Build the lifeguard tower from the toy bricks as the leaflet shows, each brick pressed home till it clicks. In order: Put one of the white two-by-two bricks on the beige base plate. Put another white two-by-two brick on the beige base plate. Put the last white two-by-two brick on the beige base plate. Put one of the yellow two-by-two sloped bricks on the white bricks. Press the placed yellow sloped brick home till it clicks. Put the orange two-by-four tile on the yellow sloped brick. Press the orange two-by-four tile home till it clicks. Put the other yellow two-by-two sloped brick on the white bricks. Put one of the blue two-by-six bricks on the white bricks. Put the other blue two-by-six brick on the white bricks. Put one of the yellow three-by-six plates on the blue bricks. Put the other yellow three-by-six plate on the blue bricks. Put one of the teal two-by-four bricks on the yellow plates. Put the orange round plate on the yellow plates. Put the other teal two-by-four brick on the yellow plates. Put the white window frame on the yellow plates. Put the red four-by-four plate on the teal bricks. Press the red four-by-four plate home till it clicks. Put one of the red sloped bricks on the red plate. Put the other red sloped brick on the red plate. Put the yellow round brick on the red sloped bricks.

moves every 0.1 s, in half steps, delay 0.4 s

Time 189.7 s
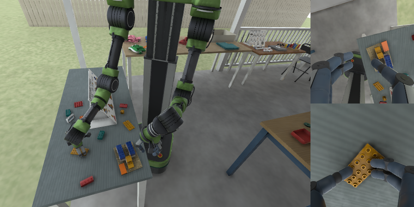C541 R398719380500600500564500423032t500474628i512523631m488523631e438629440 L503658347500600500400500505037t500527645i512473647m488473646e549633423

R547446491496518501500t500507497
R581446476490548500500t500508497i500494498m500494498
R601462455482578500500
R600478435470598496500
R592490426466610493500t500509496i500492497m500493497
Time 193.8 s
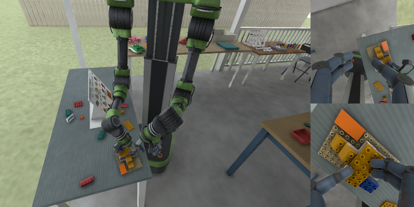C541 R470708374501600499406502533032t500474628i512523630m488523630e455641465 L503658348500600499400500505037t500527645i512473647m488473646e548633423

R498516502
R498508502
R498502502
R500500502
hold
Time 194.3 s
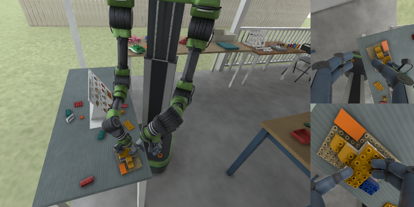C541 R470709374501600498406502533032t500475626i512524629m488524629e455641465 L504658348500600499400500505037t500527645i512473647m488473646e549633423

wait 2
Rt500512495i500491496m500491496
R500500502t500504499i500497499m500497499
Rt500499500i500501500m500501500
R500498502t500498500i500502500m500502500
R500494502
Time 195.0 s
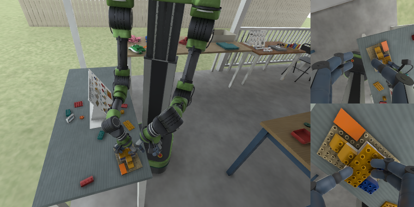C541 R470708374501600500406501533032t500474628i512523630m488523631e455641465 L503658347500600500400500505037t500527645i512473647m488473646e548633422

R499486506i500503500m500504500
R497468525t500500501i500503500
R496454554500498500500t500500501
R494464600500494500500t500499501
R490484638500488502500t500499501
R488508665500482502500
R486520677500478502500
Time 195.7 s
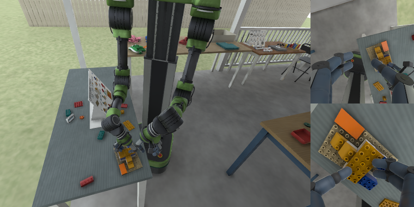C541 R470705375501600500406501533037t500472628i512527630m488527631e455641466 L503658347500600500400500505037t500527645i512473647m488473646e549633423

R485526682502476502500
R485528682502476502500
R487532681502478502500
R487536673500480502500
R490544646500486502500
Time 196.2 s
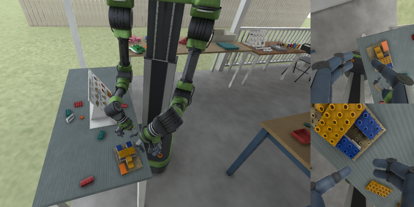C541 R468703403501600499403501524039t500471629i512527630m488528631e455643490 L503658347500600500400500505037t500527645i512473647m488473646e549633423

R493550608500490500500
R496542564
hold
hold
hold
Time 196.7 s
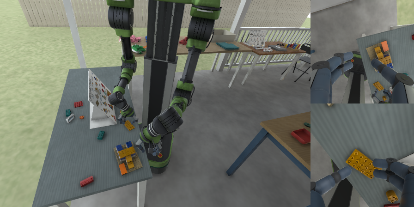C541 R465710435500600500401500511039t500471629i512527630m488528631e460638519 L503658347500600500400500505037t500527645i512473647m488473646e549633422

hold
R500502502
R500504500
R500514498
R499526496
R499530496
R500528498
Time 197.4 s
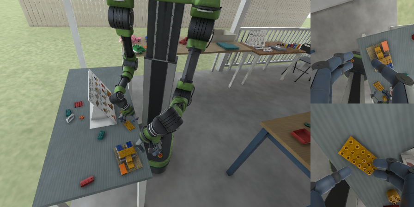C541 R465714441500600500400500509039t500471629i512527630m488528631e462635524 L503658347500600499400500505037t500527645i512473647m488473646e548633423

R500522500
R500518502
hold
hold
hold
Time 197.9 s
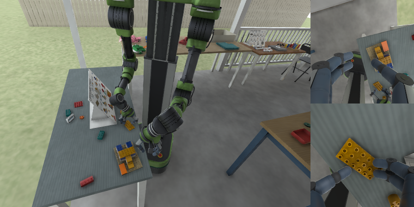C541 R465718440500600500400500509039t500471629i512527630m488528631e461636523 L503658347500600500400500505037t500527645i512473647m488473646e548633423

Rt500504500i500496500m500496500
Rt500505500i500495500
Rt500499500m500496500
Rt500502499i500498500m500498500
Rt500504498i500498499m500498499
R500500502
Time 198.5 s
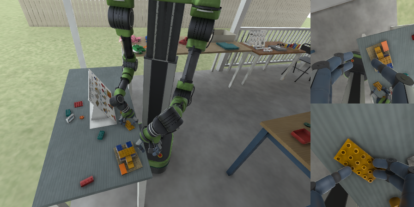C541 R465720440500600500400500509038t500472629i512527630m488526630e461636522 L503658347500600499400500505037t500527645i512473647m488473646e549633423

R500496502i500498499m500498499
R500492502
R502484502t500504499i500497499m500497499
R507466511500496502500
R511452522500486502500t500505499i500496499m500496499
R510454528500454500500t500506498
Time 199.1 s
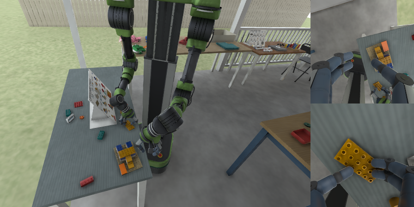C541 R465719440500600500400500509032t500475628i512524630m488524630e461636522 L503658347500600500400500505037t500527645i512473647m488473646e548633423

R508468525500420500500i500495498m500495498
R502484508498392500500t500507497i500494498m500494498
R494494483495380503500
R488504437482378510500t500508496i500493498
R483510397468380513500
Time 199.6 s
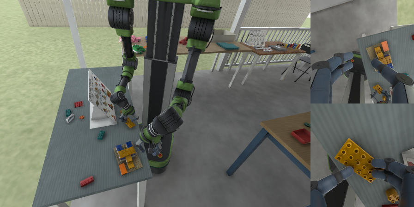C541 R466713443499600500400499502032t500475629i512524631m488524630e461635525 L503658347500600500400500505037t500527645i512473647m488473646e548633423

R482512375461382517500t500510495i500492497m500493497
R480510375462382521500
R479506388468380523500t500511495m500492497
R479502404475378526500
R477498425486376530500t500512494i500490496m500491497
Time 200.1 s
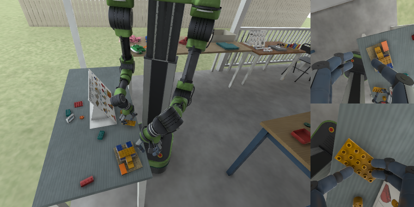C541 R465711437498599490426492433032t500476629i512524631m488524630e456639515 L503658347500600499400500505037t500527645i512473647m488473646e548633423

R475494444497376531500
R473490463507376533500t500513493m500490496
R470488478520378533500
R469484497529380530500t500514493i500489496m500489496
R467480509539382528500
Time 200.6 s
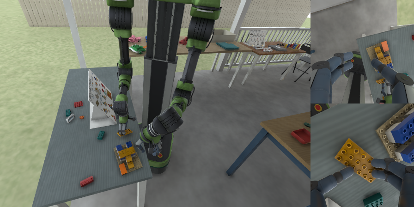C541 R460712415501595468499469405032t500476629i512524631m488524630e454642501 L503658347500600499400500505037t500527645i512473647m488473646e548633423

R470478511538382524500t500515492i500488495m500488495
R473478500535382519500
R481480478523378513500
R488484456512376510500
R499486441503372505500
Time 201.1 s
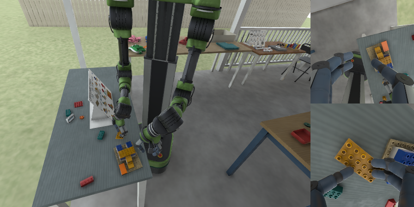C541 R455710410504598483574486434032t500476629i512524631m488524631e454643493 L503658347500600500400500505037t500527645i512473647m488473646e549633423

R508484435501372504500
R520482434498372502500
R532482433498372500500
R551482433498372500500
R567484434498378498500
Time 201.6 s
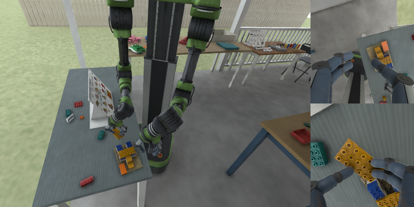C541 R451706406501600500600499509032t500476629i512524631m488524631e454643492 L503658347500600500400500505037t500527645i512473647m488473646e548633423

R577494440496404499500
R575508452496434499500
R557512471
R534510486500484498500
hold
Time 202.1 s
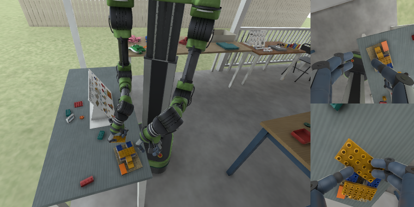C541 R457703393499600502559499581032t500476629i512524631m488524631e454643491 L503658347500600500400500505037t500527645i512473647m488473646e548633423

hold
R502502502
hold
hold
R502508502498500500500
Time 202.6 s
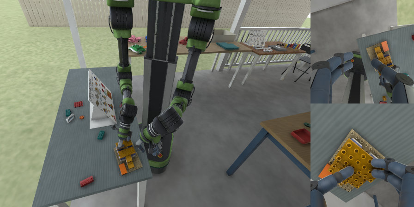C541 R467704386499600500533500594032t500476629i512524631m488524631e455643487 L503658347500600500400500505037t500527645i512473647m488473646e548633423

R502514500
R502518500
R500518500
R500514500
R500512500
hold
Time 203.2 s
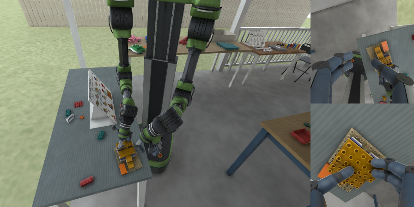C541 R468705386499600500533500595032t500476629i512524631m488524631e455643487 L503658347500600500400500505037t500527645i512473647m488473646e548633423

R500508502
R500510502
R500514502
R500524502
R500536502
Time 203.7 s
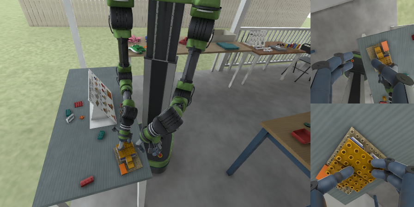C541 R468707385499600500533500595032t500476629i512524631m488524631e455643486 L503658347500600500400500505037t500527645i512473647m488473646e548633423

R500542502
R501544504
R501542504
R501536504
R501528504
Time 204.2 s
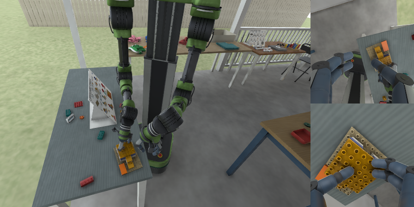C541 R468708385499600499533501595032t500476628i512525630m488525630e455643486 L503658348500600499400500505037t500527645i512473647m488473646e548633423

R501516506
R501508506
R501502506
R501500504
hold
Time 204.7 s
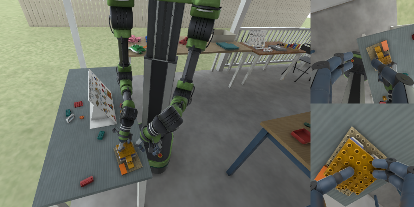C541 R468709385499600499533501595032t500477626i512526629m488526629e455643486 L503658348500600499400500505037t500527645i512473647m488473646e548633423

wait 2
Rt500511495i500490496m500491496 Lt500505500i500496500m500496500
R500500502t500504499i500497499m500497499 Lt500510500i500491500m500491500
Rt500499500i500501500m500501500
R500498502
R500494502t500499500
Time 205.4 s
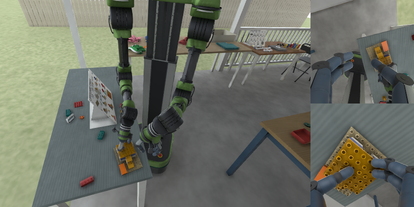C541 R468708385499600500533501595032t500476628i512525631m488525630e455643486 L504658347500600500400500505037t500527645i512473647m488473646e549633422

R498484502i500501500m500501500 L497502505
R484464503t500498501i500501500m500501500 L476512522
R462442504 L452524543
R424432507500506500500t500498501 L423542568
R388432511500514500500t500499501 L402554585
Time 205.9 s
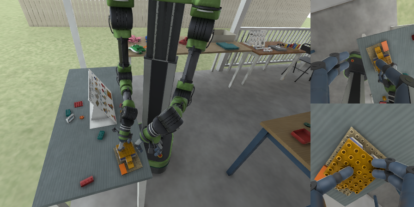C541 R468708385499600500533501595033t500475628i512525631m488525630e455643486 L503658347500600500400500505055t500537645i512465647m488465646e549633422

R360442517500528500500 L390564594
R348452524500536500500 L384568596
R341462532500544500500 L382570594
R340468538500546502500 L379572593
R340470546500548502500 L377574589
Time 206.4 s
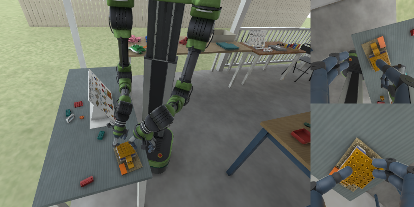C541 R459698386499600500535501594036t500473629i512526631m488526630e455643489 L494663355500600500400500504055t500537645i512464647m488464646e547635428

R344472553500548502500 L373574582500498502500
R346472561500550502500 L368576571
R349472567500548502500 L364574561500496502500
R350472572500548502500 L367572567
R353472578500548502500 L372568580500496502500
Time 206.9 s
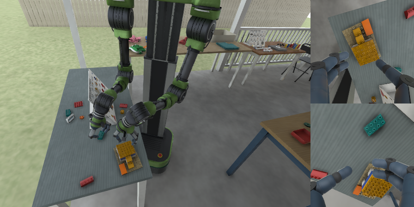C541 R428690392500600500559500581037t500473629i512526631m488526630e456643490 L471677373501600500400501505056t500537645i512464647m488464646e542638437

R357472585500548502500 L382566596
R360472591502550502500 L391564608
R364474596502558502500 L401566614
R373478600502566502500 L411568614
R395486597500568502500 L430568598
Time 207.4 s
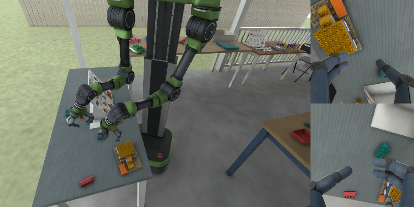C541 R399684404500600499581500558037t500473629i512526631m488526630e456643488 L445691387501600500400501503056t500537645i512464647m488464646e531635438

R419492588500562502500 L447562573
R452498562500544502500 L469544546
hold
R493500514
hold
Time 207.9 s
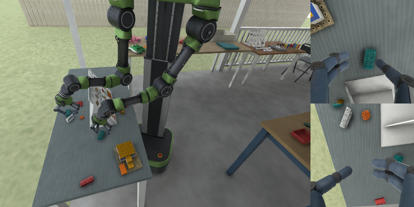C541 R374679423501600500597500523037t500473629i512526631m488526630e452643484 L426704407501600500400501502056t500537645i512464647m488464646e520631443

hold
hold
L499516496t500496500i500504500m500504500
L498528492t500495500i500505500m500505500
L498536492i500505500
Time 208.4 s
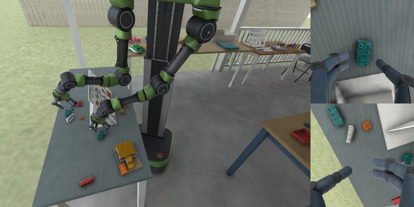C541 R367679430500600500600500504037t500473629i512526631m488526630e451643483 L422709413500600500400500502056t500537645i512464647m488464646e516629444

L499534496t500496500i500505500m500505500
L500526498t500496500i500505500m500505500
L500518500t500496500i500505500m500505500
Lt500496500i500505500m500505500
L502506502t500496500i500505500m500504500
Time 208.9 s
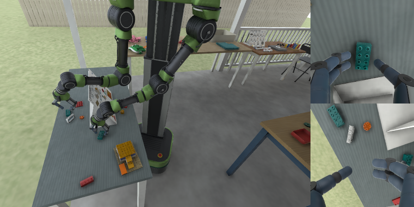C541 R367679430500600500600500504037t500473629i512526631m488526630e451643483 L422713412500600500400500502047t500533645i512469647m488469646e514627443

Lt500496500i500505500m500504500
Lt500496500i500505500m500504500
Lt500496500i500505500m500504500
Lt500501500i500501499m500504500
Lt500495498i500505498m500504499
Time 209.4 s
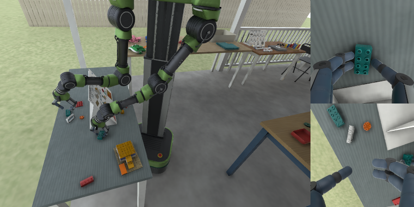C541 R367679430500600500600500504037t500473629i512526631m488526630e451643483 L421716412500600500400500502033t500527645i512476647m488476646e512626442

L502498500t500482493i500514495m500513496
L500476498t500470486i500523491m500521491
L499450496t500468485i500526490m500524490
L502432500t500470486i500526489m500525489
L505430503
L505448505
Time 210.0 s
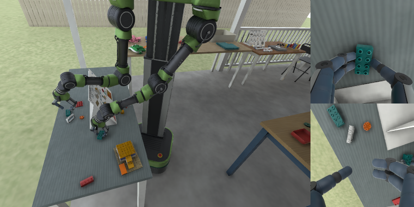C541 R367679430500600500600500504037t500473629i512526631m488526630e451643483 L421716412500600500400500502027t500524644i512480646m488479646e512626442

Lt500471487
hold
hold
hold
hold
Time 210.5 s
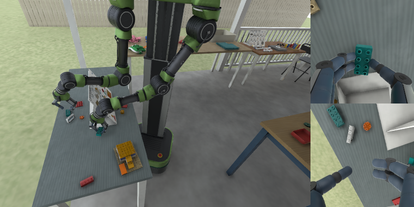C541 R367679430500600500600500504037t500473629i512526631m488526630e451643483 L421705412500600500400500502025t500522644i512480646m488479646e517629443

R500498502 L500496500
R500486502e498484498 L500486500e498484500
R500468502e498468498 L500468500e498466500
R502448502e498452498 L502448502e500452500
R502434502e498444498 L502434502e502446502
R502434502e498442498 L502434502e502444502
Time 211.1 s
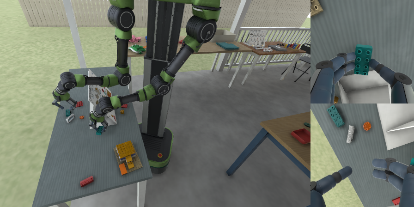C541 R367679430500600500600500504037t500473629i512526631m488526630e451643483 L422703412500600500400500502025t500522644i512480646m488479646e517629444

R502436502e498442498 L502438502e500442500
R502440500e498442498 L502440502e500442500
R502442500e500442498 L502442502e498442500
R502444500e500442500 L502444502e498442500
R502446502e500442500 L502446502e498440500
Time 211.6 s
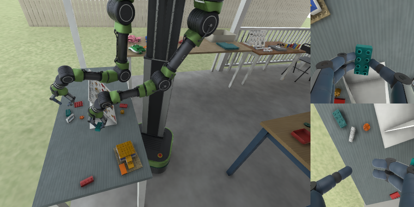C541 R367668430500600500600500504037t500473629i512526631m488526630e451635483 L421692412500600500400500502025t500522644i512480646m488479646e517622444

R502454502e502442502 L502454502e496438499
R502470502e502454502 L500468502e496452499
hold
hold
R500498502
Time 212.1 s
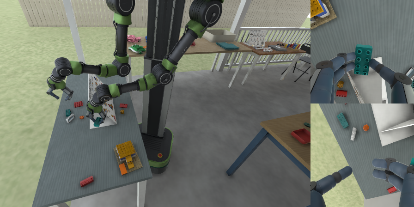C541 R367657430500600500600500504037t500473629i512526631m488526630e450624483 L422681412500600500400500502025t500522644i512480646m488479646e518610444

hold
L502500500
hold
hold
L518496490500506500500
L542490476500516500500
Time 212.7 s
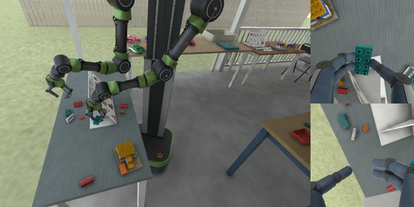C541 R367654430500600500600500504037t500473629i512526631m488526630e451618483 L421678412500600500400500502025t500522644i512480646m488479646e517604444

L556486467500540498500t500472487m500526488
L558484465500568498500
L548484467500592500500
L542486470500608500500
L537486473500616502500
L535486474500620500500
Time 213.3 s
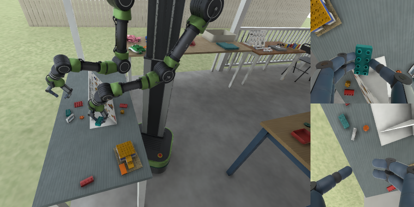C541 R367654430500600500600500504037t500473629i512526631m488526630e451618483 L427677408501600500401501513025t500522644i512480646m488480646e520606443

L536488476502622500500
L534490476502622500500
L536492478502620500500
L536494478502620498500
L536494478502620498500
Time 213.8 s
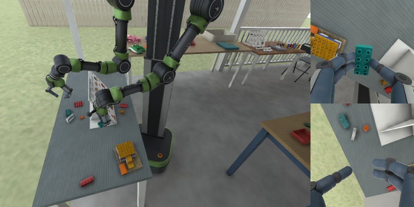C541 R367654430500600500600500504037t500473629i512526631m488526630e451618483 L435674402500600499434501576025t500522644i512480646m488480646e519603436

L536496478502620498500
L532500477498620498500
L524504472494620501500
L520508469491620504500
L518512469489620505500
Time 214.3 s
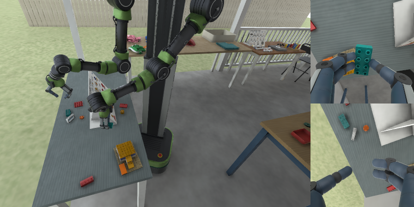C541 R367654430500600500600500504037t500473629i512526631m488526630e451618483 L441673397499600499510501600025t500522644i512480646m488480646e510594427

L521514475491620504500
L528514477492622500500t500472488i500527488
L540512485496620493500
L554514494499620486500
L559518499501620485500
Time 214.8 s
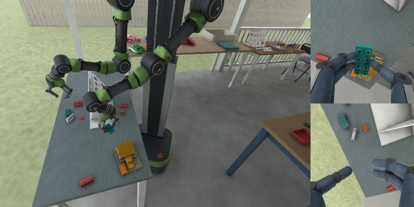C541 R367654430500600500600500504037t500473629i512526631m488526630e451618483 L445674391495600497578506562025t500522644i512480646m488480646e503586425

L557526499499620488500
L552534496500620492500
L546544494499620494500
L543562492497618497500
L544580494498616498500
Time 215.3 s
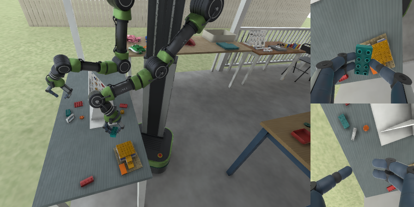C541 R367654430500600500600500504037t500473629i512526631m488526630e451618483 L454677389497600500599503487025t500522644i512480646m488480646e508594431

L540590495498594500500
L533592499498562500500
L521572501
L511546502
hold
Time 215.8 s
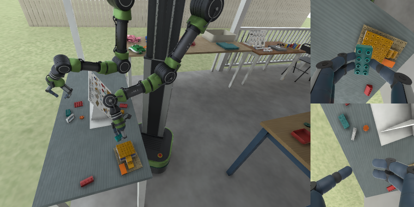C541 R367654430500600500600500504037t500473629i512526631m488526630e451618483 L462688387501600500560500420025t500522644i512480646m488480646e522606440

hold
hold
hold
L500510502503498503500
L500516502507496505500
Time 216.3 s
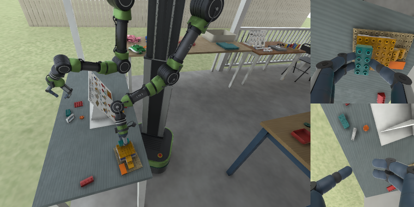C541 R367654430500600500600500504037t500473629i512526631m488526630e451618483 L465698387501600500543500410025t500522644i512480646m488480646e527609442

L500520502
L500518502
L500514500
L502512502
hold
L502508502
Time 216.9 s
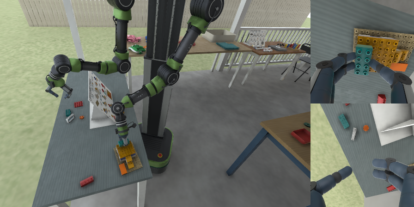C541 R367654430500600500600500504037t500473629i512526631m488526630e451618483 L465700387499600502545503411025t500522644i512480646m488480646e526608441

L500510502
L500514502
L500520502
L500528502
L502532502
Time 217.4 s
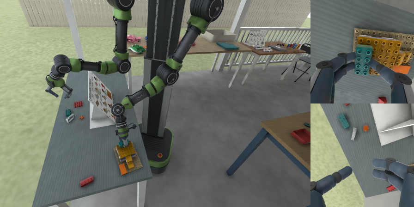C541 R367654430500600500600500504037t500473629i512526631m488526630e451618483 L465702387499600503545503411025t500522644i512480646m488480646e525608440

L502534502
Lt500470486i500525490m500523491
hold
L502520502
L503512503
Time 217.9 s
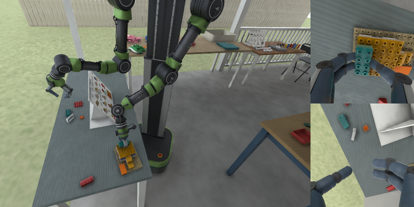C541 R367654431500600500600500504037t500473629i512526631m488526630e451618483 L465704387499600503545503411025t500522644i512481646m488480645e523606439

L503506503
L503502503
hold
L500502502
hold
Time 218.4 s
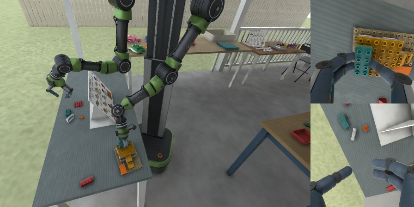C541 R368654431500600500600500504037t500473629i512526631m488526630e451618483 L465704387498600503545503411024t500521643i512480646m488479645e523606439

L500502502
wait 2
R494532512500506500500t500504500i500496500m500496500 Lt500478491i500520493m500519494
R486564521500512500500t500505500i500495500m500495500 L500498502t500492497i500507498m500507498
R477606536500524498500t500505500i500495500m500495500 L500494502t500501500i500499500m500499500
R470634541500534498500t500505500i500495500m500495500 L504484499t500502500i500498500m500498500
R467652546500542498500t500505500i500495500m500495500 L517464484t500502500i500498500m500498500
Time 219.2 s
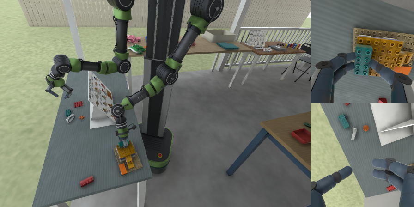C541 R367654430500600500600500504037t500473629i512526631m488526630e451618483 L465703387498600503545503411025t500521643i512480646m488479646e524607440

R465656547500544498500t500502499i500498499m500499499 L534444462
R469644544500538500500t500507497i500495498m500495498 L567440432t500500501i500497500m500498500
R476624538500530500500t500502499i500498499m500498499 L594446405500498500500t500501501i500497500m500497500
R483584526t500506498i500495499m500495499 L617458390500496500500t500502501i500497500
R493546516t500498502i500501501m500501501 L630466385500494498500
